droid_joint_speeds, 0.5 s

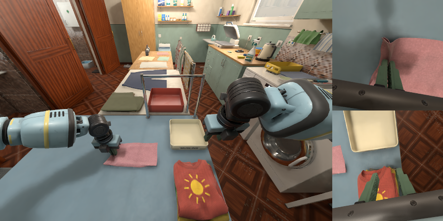R joints 110 45 -75 125 81 -98 73, 444 -174 1011, 23 1 -97, 8 -100 1, 39. L joints 118 46 -119 100 87 -63 53, 497 270 814, 1 -1 -100, -1 -100 1, 4. Torso joints 427. Base. Head 0 39. Camera 189 0 1347, 78 0 -63, 0 -100 0

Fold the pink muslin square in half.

[0.00, 0.00, 0.00, 0.00, 0.00, 0.00, 0.00, 0.64, 0.11, -0.02, 0.03, 0.08, 0.01, -0.17, 0.09, 1.00, 0.000, 0.000, 0.000, 0.000, 0.00, 0.00]
